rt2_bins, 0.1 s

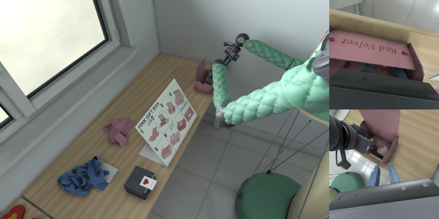R 675 -409 889, 37 43 -82, 76 -65 0, 24. L 726 -259 777, 35 9 -93, -11 99 5, 42. Base. Camera 156 858 1802, 48 -53 -70, -80 -59 -10

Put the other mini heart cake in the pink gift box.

0 128 128 128 128 128 128 206 128 128 128 128 128 128 122 128 128 128
